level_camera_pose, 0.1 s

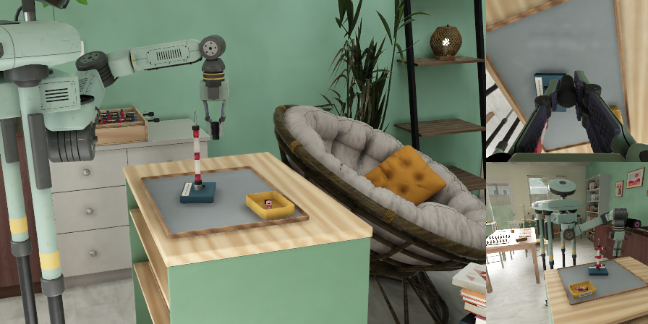R -92 430 1890, 0 100 0, 100 0 -2, 20. Base. Camera 615, -1 27 96, 100 2 0
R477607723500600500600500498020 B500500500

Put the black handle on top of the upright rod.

R476595720500600500600500499000
